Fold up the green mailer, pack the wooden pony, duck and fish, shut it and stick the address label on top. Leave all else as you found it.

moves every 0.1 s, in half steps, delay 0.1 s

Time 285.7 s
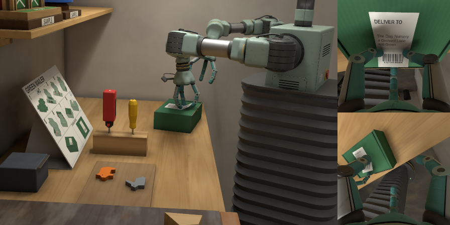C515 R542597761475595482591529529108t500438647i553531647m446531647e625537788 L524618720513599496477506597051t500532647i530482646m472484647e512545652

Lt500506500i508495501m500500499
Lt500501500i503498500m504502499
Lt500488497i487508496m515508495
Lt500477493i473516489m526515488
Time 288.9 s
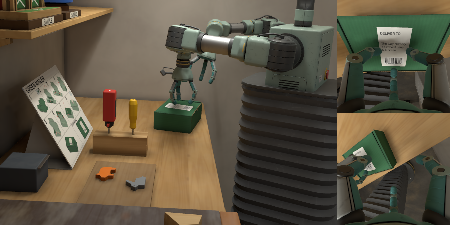C515 R542597761475595482591529529108t500438647i553531647m446531647e625536788 L518615721500600500476500597063t500540646i534480647m466480647e511541652

L496532499
L500516498
L502494498
L499476496
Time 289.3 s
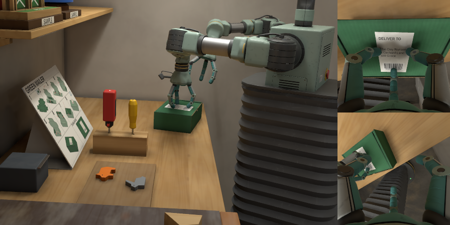C515 R542597761475595482591529529108t500438647i553531647m446531647e625536788 L517619721500600500476500597063t500539646i534480646m466480647e512543653

L492464500i501500501
L482460503
L476480505
L474504503
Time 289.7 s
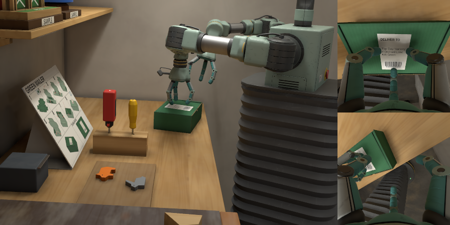C515 R541597762475595482591529529108t500438647i553531647m446531647e625537788 L515615722500600500476500597064t500539646i535480647m466480647e512541652

L482528501
L490540500i499500500
L498532498
L500516498
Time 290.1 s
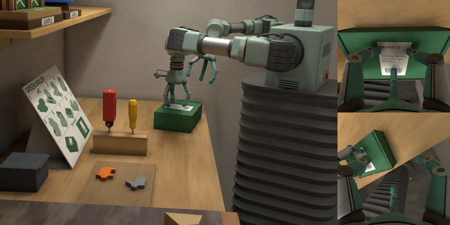C515 R542597762475595482591529529108t500438647i553531647m446531647e625537788 L512619723500600500476500597063t500539646i534480646m466480647e512543654

L503494495
L503472495500500500500i501501501
L511444494503500506500
L517424493504500511500
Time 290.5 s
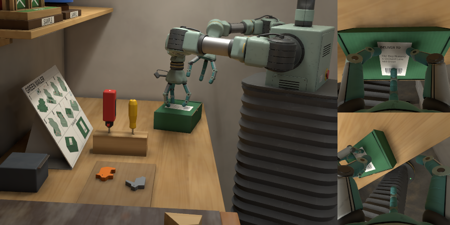C515 R541597762475595482591529529108t500438647i553531647m446531647e625537788 L512617723499600500476500597063t500539646i535480647m466480647e513543654

L518438490504500511500
L513464491
hold
hold
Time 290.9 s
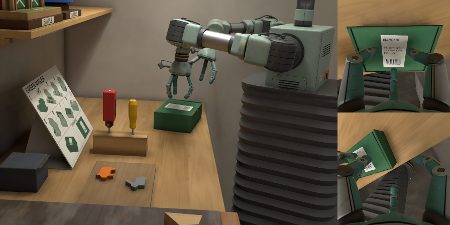C515 R542597761475595482591529529108t500438647i553531647m446531647e625536788 L514608722494600502476497597064t500539646i535480647m466480647e512535652

L500498498
hold
L505492493t500502500i501499500m498499500
L509484486
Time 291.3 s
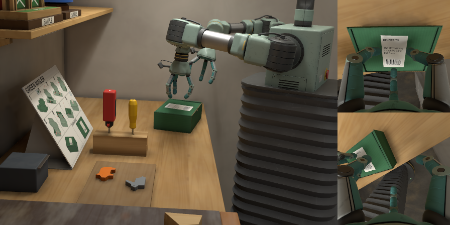C515 R541597762475595482591529529108t500438647i553531647m446531647e625537788 L514608722494600502476497597064t500540646i535480647m466480647e512535652

L512472477t500504500i503498500m496498500
L514464469
L517458464t500505500i505497500m496497500
L519454462t500504500
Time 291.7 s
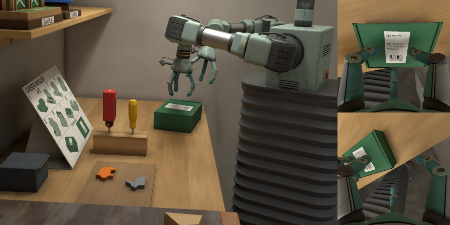C515 R542597762475595482591529529108t500438647i553531647m446531647e625536788 L516604719494600502476497597071t500543646i537479647m462478647e511532649

L519454462t500506500i505497500m495497500
L519454462
L519456462t500505500i505497500m495497500
L519454462
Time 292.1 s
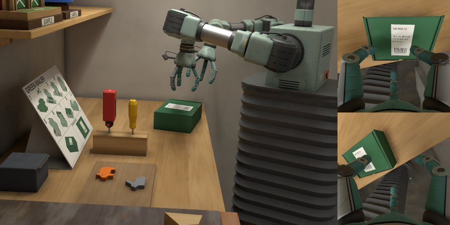C515 R541597761475595482591529529108t500438647i553531647m446531647e625537788 L519597713494600502476496597082t500550646i542476647m458475647e509527644

L519456462t500505500i504497500m496498500e493482475
L518458466e495482476
L514464469t500503500i503498499m497498499
L512472477
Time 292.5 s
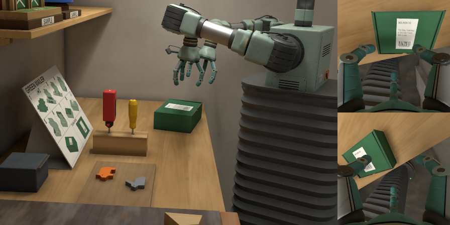C515 R542597761475595482591529529108t500438647i553531647m446531647e625537788 L521590707494600502476496597092t500555646i547473647m454473647e508522638

L509480484t500501500m498499500
Li501500500m499500500
hold
hold
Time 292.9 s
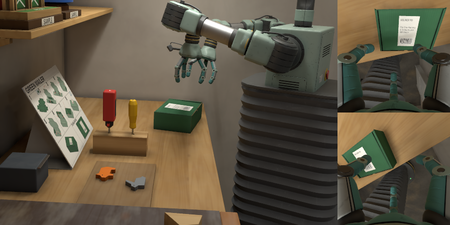C515 R542597761475595482591529529108t500438647i553531647m446531647e625537788 L523587705494600502476497597096t500556646i548472646m451472646e508520636

hold
hold
hold
hold
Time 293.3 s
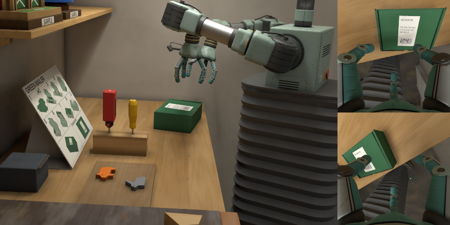C515 R541597762475595482591529529108t500438647i553531647m446531647e625537788 L523587705494600502476497597096t500556646i549472646m451472646e508520636

hold
hold
hold
hold
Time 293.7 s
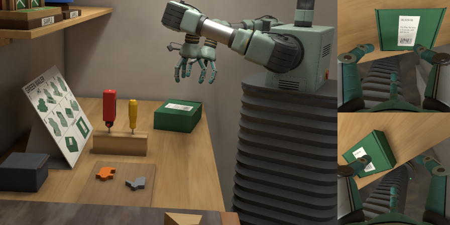C515 R542597761475595482591529529108t500438647i553531647m446531647e625537788 L523587705494600502476497597096t500556646i549472646m451472646e508520636

done
